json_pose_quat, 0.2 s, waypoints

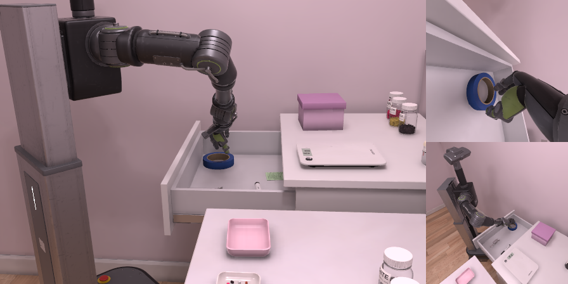R 459 -88 76, 38 -2 -93, 17 98 5, 41, tips 16 22 113, 25 78 114, 6 79 115, -12 80 111, -28 80 98. Camera -473 -1260 605, 57 75 -32, 79 -61 -3
{"arm": {"position": [0.459, -0.088, 0.076], "rotation": [0.193, 0.091, 0.977, 0.008], "gripper": 0.041, "thumb": [0.016, 0.022, 0.113], "index": [0.025, 0.078, 0.114], "middle": [0.006, 0.079, 0.115], "ring": [-0.012, 0.080, 0.111], "little": [-0.028, 0.080, 0.098]}}

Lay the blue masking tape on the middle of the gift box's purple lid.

{"arm": {"position": [0.459, -0.090, 0.055], "rotation": [0.192, 0.091, 0.977, 0.008], "thumb": [0.016, 0.021, 0.113], "index": [0.025, 0.079, 0.114], "little": [-0.028, 0.079, 0.099]}}
